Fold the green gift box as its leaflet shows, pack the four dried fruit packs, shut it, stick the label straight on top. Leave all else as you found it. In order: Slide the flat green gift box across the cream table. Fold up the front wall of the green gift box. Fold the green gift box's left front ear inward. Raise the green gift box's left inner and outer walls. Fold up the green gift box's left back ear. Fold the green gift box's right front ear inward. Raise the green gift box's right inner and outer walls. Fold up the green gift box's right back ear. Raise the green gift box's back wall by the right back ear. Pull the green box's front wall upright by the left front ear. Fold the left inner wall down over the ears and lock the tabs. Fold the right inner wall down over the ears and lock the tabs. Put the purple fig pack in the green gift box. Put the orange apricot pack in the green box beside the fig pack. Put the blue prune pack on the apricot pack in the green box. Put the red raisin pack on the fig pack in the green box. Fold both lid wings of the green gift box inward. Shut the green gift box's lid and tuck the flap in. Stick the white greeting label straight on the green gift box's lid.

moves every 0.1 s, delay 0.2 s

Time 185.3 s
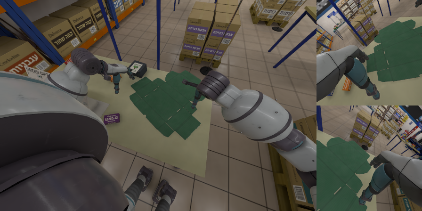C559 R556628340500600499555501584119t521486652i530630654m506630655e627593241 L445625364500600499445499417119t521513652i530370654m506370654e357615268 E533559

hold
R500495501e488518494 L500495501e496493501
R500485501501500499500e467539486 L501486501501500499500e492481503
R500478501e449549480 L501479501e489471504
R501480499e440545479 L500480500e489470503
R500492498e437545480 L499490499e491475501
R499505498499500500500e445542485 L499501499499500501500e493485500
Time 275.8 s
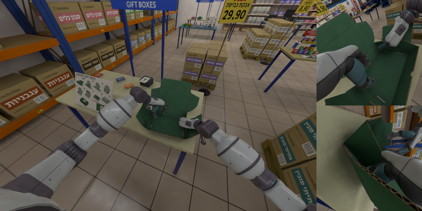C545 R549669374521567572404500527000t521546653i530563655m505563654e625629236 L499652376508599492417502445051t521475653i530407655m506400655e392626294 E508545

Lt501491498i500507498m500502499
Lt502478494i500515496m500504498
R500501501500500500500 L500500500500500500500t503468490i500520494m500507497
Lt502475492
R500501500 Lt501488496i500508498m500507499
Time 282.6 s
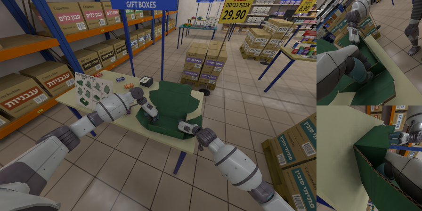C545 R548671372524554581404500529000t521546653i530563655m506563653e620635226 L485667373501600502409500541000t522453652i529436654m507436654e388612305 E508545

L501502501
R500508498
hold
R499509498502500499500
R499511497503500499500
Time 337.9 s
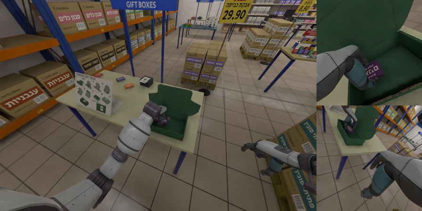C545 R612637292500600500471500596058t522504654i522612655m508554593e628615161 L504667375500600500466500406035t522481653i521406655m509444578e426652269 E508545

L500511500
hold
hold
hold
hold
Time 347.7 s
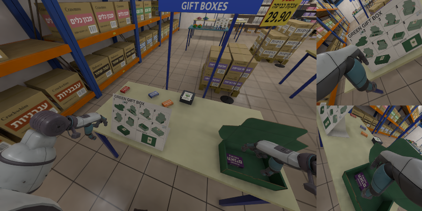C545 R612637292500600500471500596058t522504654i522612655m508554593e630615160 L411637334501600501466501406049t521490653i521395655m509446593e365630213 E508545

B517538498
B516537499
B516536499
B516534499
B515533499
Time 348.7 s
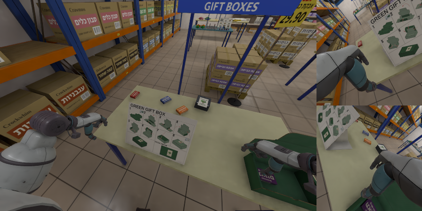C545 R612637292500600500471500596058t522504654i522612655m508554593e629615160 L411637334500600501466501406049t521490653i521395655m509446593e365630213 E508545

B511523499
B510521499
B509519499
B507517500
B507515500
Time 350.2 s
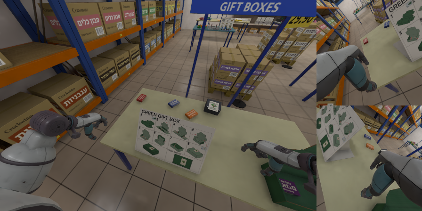C545 R612637292500600500471500596058t522504654i522612655m508554593e628615161 L411637334500600501466501406049t521490653i521395655m509446593e363630214 E508545

R494501522500498501500
R488502544499496502500
R486502558499495503500e530498563
R486503558499495503500e523500563
R485503555499495503500e516502562
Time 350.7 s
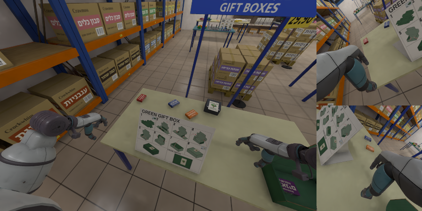C545 R609637303499600499468500595058t522504654i522612655m508554593e633615170 L411637334500600501466501406049t521490653i521395655m509446593e363630214 E508545

R484501553499495503500e510504561
R484501553500496503500e503508561
R484502556500496503500e496512561
R483504556500495504500e490514561
R482503556500495504500e485513561
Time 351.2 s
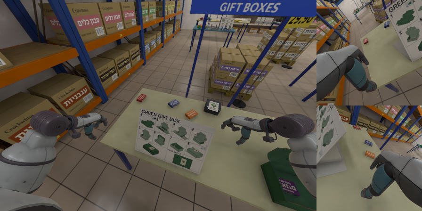C545 R601639330494600496460501592058t522504654i522612655m508554593e641615201 L411637334500600501466501406049t521490653i521395655m509446593e363630214 E508545

R479506554499496503500e481514559
R477506554500497503500
R475507552500497503500
R474508552500497502500
R473508552499497502500
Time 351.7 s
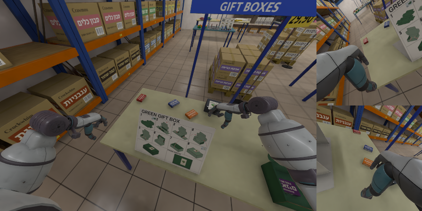C545 R591641357488599493454501589058t522504654i522612655m508554593e634621232 L411637334500600501466501406049t521490653i521395655m509446593e363630214 E508545

R473509552499497503500
R473509551499498503500
R474510550500498502500
R475513547500498502500
R478518542500498502500
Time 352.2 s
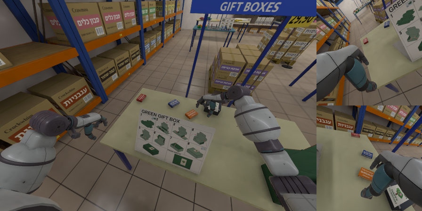C545 R578645383484598490449501586058t522504654i522612655m508554593e621623259 L411637334500600501466501406049t521490653i521395655m509446593e363630214 E508545

R485528529
R492535515
R497529504501500500500
hold
hold
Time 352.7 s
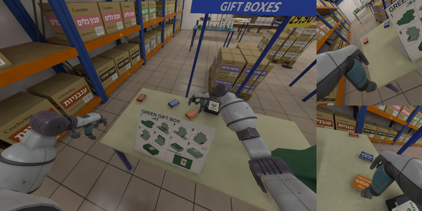C545 R570657398483598488447501585058t522504654i522612655m508554593e609622274 L411637334500600501466501406049t521490653i521395655m509446593e363630213 E508545

hold
hold
R499513500500499500500t500502500i500497500
R498525499t500504500i500495500
R497531498
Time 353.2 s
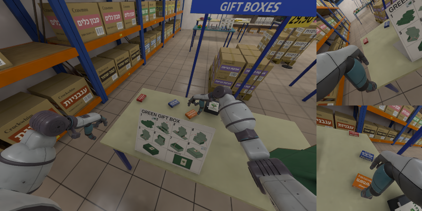C545 R570659398482598489447500585058t522504654i522612655m508554593e608623274 L411637334500600501466501406049t521490653i521395655m509446593e363630214 E508545

R498526499t500504500i500495500
R499523500t500503500i500495500
R500522500t500503500i500495500
R500513500t500503500i500495500
Rt500504500i500495500
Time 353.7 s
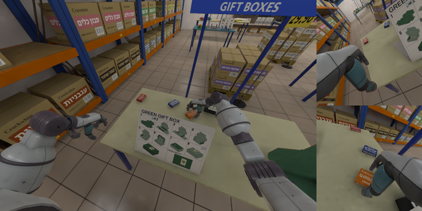C545 R569672398482598489446500584049t522509654i522604655m508554593e605626272 L411637334500600501466501406049t521490653i521395655m509446593e363630214 E508545

Ri500495500
Rt500504500i500495500
Rt500504500i500495500
Rt500504500i500495500
Rt500504500i500495500
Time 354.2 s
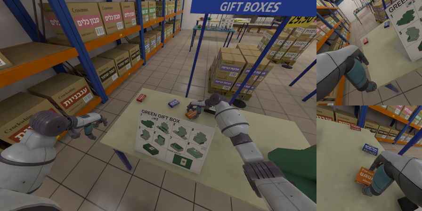C545 R569675398482598489446500584041t522514654i522597655m508554593e604627272 L411637334500600501466501406049t521490653i521395655m509446593e363630214 E508545

Rt499500500i500499500
Rt500504499i500496499m500500499
Rt501509499i501491499m500499496
Rt501512499i501489498
Rm500500496
Rt501513499i502488498m500500496
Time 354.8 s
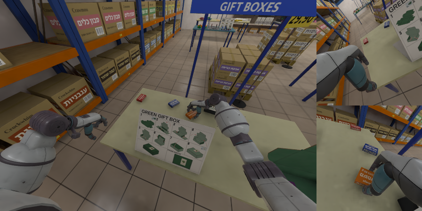C545 R569675398483598489446500584037t521517653i522593654m508554592e604627272 L411637334500600501466501406049t521490653i521395655m509446593e363630214 E508545

R500498500m500500496
R500487500m500500496
R500475500m500500496
R500467501
R500470500m500500496
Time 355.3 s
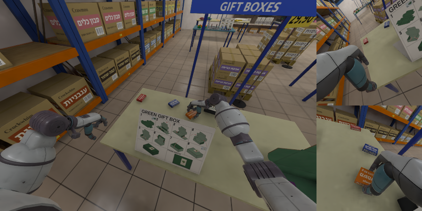C545 R569673398482598489446500584035t522517653i522592654m508554585e604627272 L411637334500600501466501406049t521490653i521395655m509446593e363630214 E508545

R500480500
hold
Rm500502498
hold
hold
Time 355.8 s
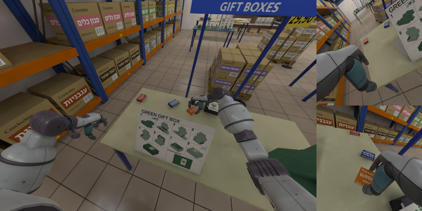C545 R569661398483598489446500584035t522517653i522592654m508554580e607624273 L411637334500600501466501406049t521490653i521395655m509446593e363630214 E508545

hold
R509486484500502500500
R518472468500504500500
R525465456500506500500
R524468454500507501500
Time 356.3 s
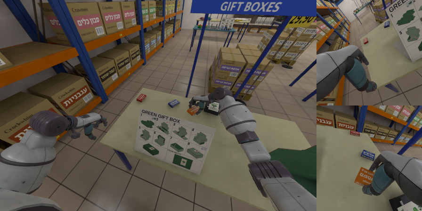C545 R571658394483598489448500585036t522517653i522592654m508556579e608624271 L411637333501600501466501406049t521490653i521395655m509446593e363630213 E508545

R524476452499508501500
R524483450499508500500
R525491448499508500500e524502445
R526495446499509501500e521502442
R526498446499509501500
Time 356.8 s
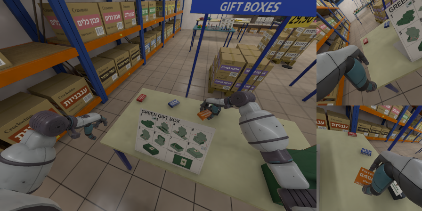C545 R583646371482598492459500591036t522517653i522592654m508556579e624625249 L411637334501600501466501406049t521490653i521395655m509446593e363630213 E508545

R526499446499509500500
R525499446499509500500
R523499446499509500500
R522499445499509500500e509491436
R520499445500510500500
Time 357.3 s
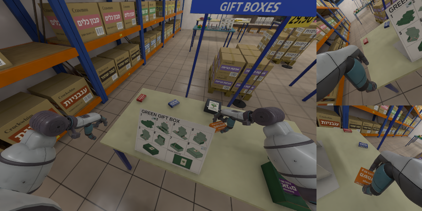C545 R596645344480598495475500597036t522517653i522592654m508556579e634624219 L411637334501600501466501406049t521490653i521395655m509446593e363630214 E508545

R518500444499510500500
R517501444499510500500
R517501444499510500500e485496436
R516501443499510500500e477499436
R516501443499510500500e471499438
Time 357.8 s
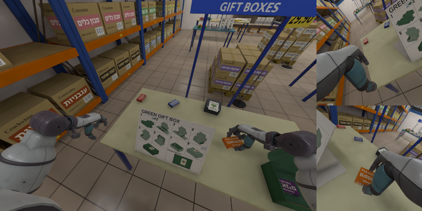C545 R605644317479598499492499600036t522517653i522592654m508556579e634620186 L411637334501600501466501406049t521490653i521395655m509446593e363630214 E508545

R517500444499510500500e468497439
R521501445499509500500e466495443
R526501448499509500500
R536500456499508500500
R545500464499507500500
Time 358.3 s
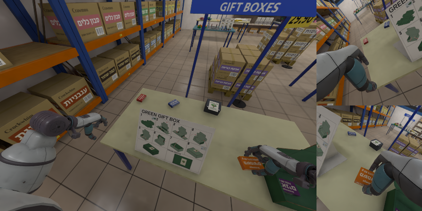C545 R615644289479598503509499600036t522517653i522592654m508556579e620619154 L411638334501600501466501406049t521490653i521395655m509446593e363630214 E508545

R552500474499505500500
R555499481499504500500
R557498484499504499500
R557499484499504499500
R556499484500504499500
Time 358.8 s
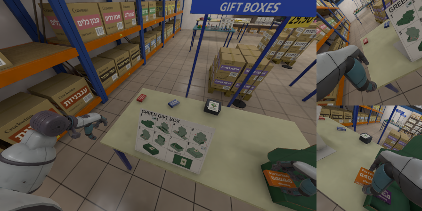C545 R638644274479598504519500598036t522517653i522592654m508556579e612614141 L411637334501600501466501406049t521490653i521395655m509446593e363630214 E508545

R556498485500503500500
R556498485500503500500t502513499i500488499
R557498485499503499500
R556500485499504499500
R554503486500504499500
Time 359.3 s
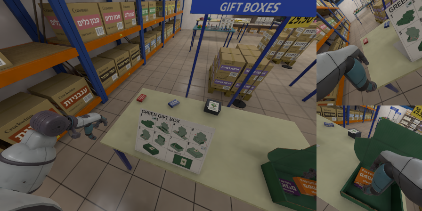C545 R667643266479598506525500597036t522518653i522593655m508556579e617610141 L411637334501600501466501406049t521490653i521395655m509446593e363630214 E508545

R548514490500503499500
R540525494500502499500
R526535500
R513542504499501499500
R504541506
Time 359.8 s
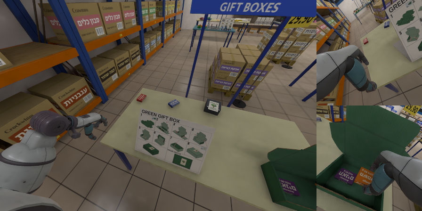C545 R691650261480598506529500596036t523518653i521593655m508556579e624608147 L411637334500600501466501406049t521490653i521395655m509446593e363630214 E508545

R502537506500501499500
R501530504
R500526503
R500521502
R500519501
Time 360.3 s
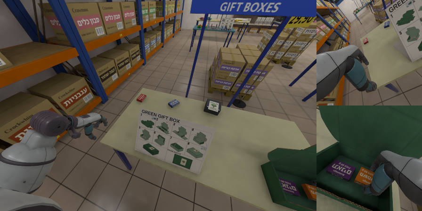C545 R693668263480598506530500595036t523518653i521593655m508556579e623613152 L411637334500600501466501406049t521490653i521395655m509446593e363630214 E508545

R500511500
Rt500512499i502488498
R500500500
hold
hold
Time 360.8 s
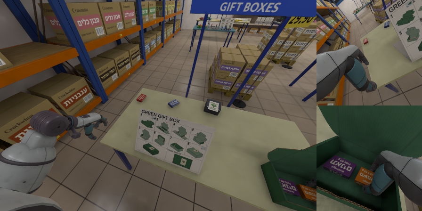C545 R693674263480598506530500595036t523517653i522592655m508556579e622616153 L411637334500600501466501406049t521490653i521395655m509446593e363630214 E508545

R500502500
R500505500
hold
hold
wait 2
Rt500506499i501494499 Lt500503501i500496500
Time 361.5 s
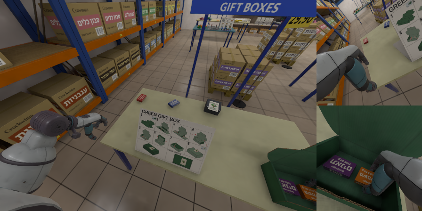C545 R693675263481598506530500595036t523517653i522592655m508556579e622616154 L411638334501600501466501406049t521490653i521395655m509446593e364630214 E508545

R500503499t500501500i500500501 Lt500507501i500493500
Rt500499500i500501500 Lt500510500i500490499
R500502500 Lt500511500i500489500
R500501500t500499500i500500499 Lt500511500i500489500
R500498500t500498500i500501500 L500499500t500511499i500490499
R500485499t500495500i500505500m500500501 Lt501510498i501491498
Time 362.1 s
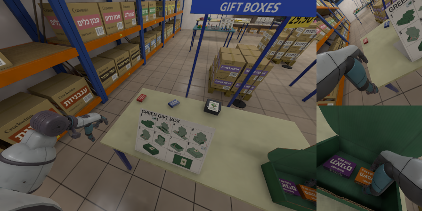C545 R693675263480598506530500595039t523516653i522594655m508556579e622616153 L411638334500600501466501406068t521502654i521382655m509446593e363630214 E508545

R499470498t499492500i500512500m500499506
R496459497t499491500i500513500m500498509 Lt500504499
R491458496t499490500i500512500m500498509
R481458495i499507500m500500507 L500500500
R469461495t499497500m500501505
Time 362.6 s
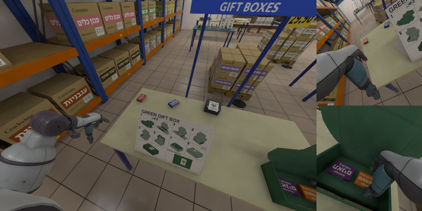C545 R692663262481598506530500595053t522507653i522607655m508554586e623613151 L411637334500600501466501406085t521514652i522371653m509446593e363630214 E508545

R456468499500498501500t500501500
R447477504500497501500m500500502
R443486510500496501500t500501500
R442492515500495501500
R442496518500494501500
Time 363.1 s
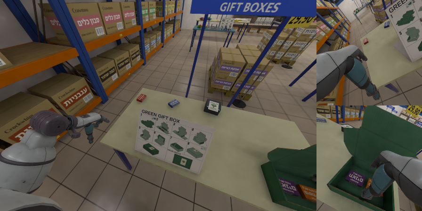C545 R673646262481598506528500596059t521503653i521612655m508554592e618610142 L411637334500600501466501406085t521514652i522370653m509446593e363630214 E508545

R442498519500494501500 L500499500
R442498519500494501500
R441497519500494501500
R442496519500494501500
R443496521500494501500
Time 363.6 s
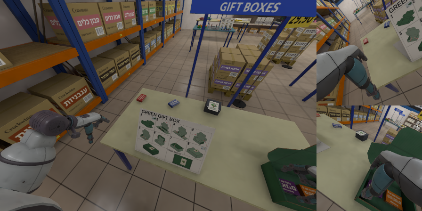C545 R644644271480598504519500598059t521504653i521612655m508554593e613612139 L411637334500600501466501406085t521514652i522370653m509446593e363630214 E508545

R447497527501493501500
R452497535501492501500 L501500503
R463496544500492501500 L504501516
R472495552500491501500e537505554 L508501530
R480496558500490501500e539502561 L510501539500501500500
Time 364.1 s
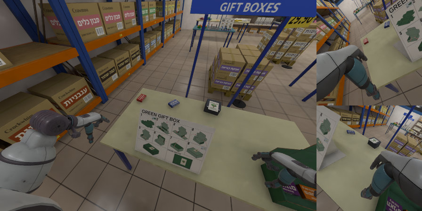C545 R617642285480598501507500600059t521504653i521612655m508554593e617615146 L411637335500600501466501406085t521514652i522371653m509446593e363630215 E508545

R484497560500490501500e537499565 L511501541
R487495559501491500500 L510499539
R487496557501491500500e532488563 L509500537500501500500
R487495554501491500500e527487560 L508499535
R487496552501492501500e518493558 L509499534
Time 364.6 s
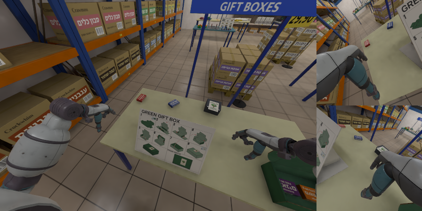C545 R607640312480598497491501600059t521504653i521612655m508554593e636614176 L416637353500600500465500406085t521514652i522371653m509446593e363630234 E508545

R486498551501493501500e506504557 L509500533
R484497550501493501500e494516558 L509500533501501499500
R481496551502492500500e485521560 L508499534
R476498552502492500500e481521562 L509500536
R473497554501492499500e480515563 L509499538
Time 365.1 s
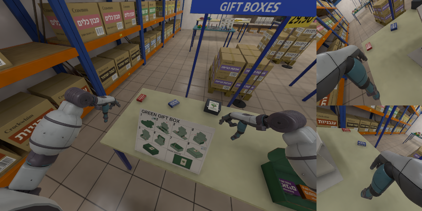C545 R599639338480598494476501597059t521504653i521612655m508554593e644613207 L420637370500600500464500407085t521514652i522371653m509446593e366630252 E508545

R471498554501493499500 L510500539500501500500
R470498554501493499500 L510499539
R469499552501493499500 L510500539e519498534
R469498552502492499500 L510500539e520498532
R470498552502492499500 L510500539501501499500e520496532
